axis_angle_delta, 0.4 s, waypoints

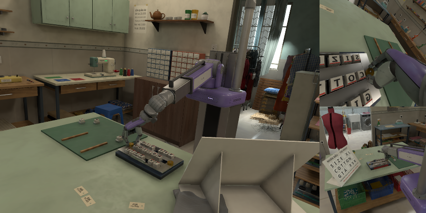R 744 80 47, 0 0 -100, 77 -64 0, 18, tips 15 31 121, 24 64 123, 6 64 122, -8 28 65, -17 31 57. Base. Camera 1354 862 518, -68 -68 -27, -72 69 8

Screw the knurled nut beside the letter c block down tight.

position: 0.0 0.0 0.0; rotation: -0.01 0.01 1.00 7.3; gripper: 2.0; thumb: 0.0 -0.1 0.0; index: 0.0 0.1 0.0; middle: 0.0 0.1 0.0; ring: 0.0 0.0 0.1; little: 0.0 0.0 0.1
base: 0.0 0.0 0.0
